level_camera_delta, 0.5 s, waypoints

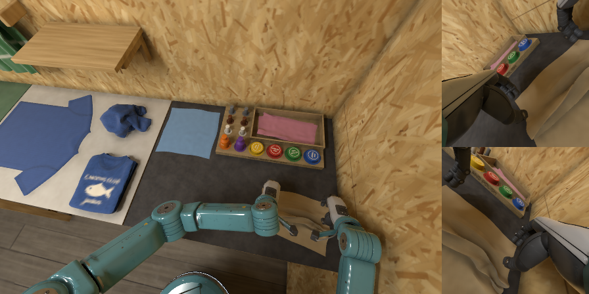R 316 740 130, 3 100 3, 28 -3 96, 39, tips 15 21 124, 21 74 125, 4 76 125. L 130 737 184, 0 100 3, -32 3 -95, 39, tips 15 -21 124, 21 -75 125, 4 -76 125. Base. Camera 781, -5 88 48, 100 6 0

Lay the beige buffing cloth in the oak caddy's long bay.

R502524505499499500504t500497500i500501500m500500500 L501527505499497500503t500503501i500501500m500500500
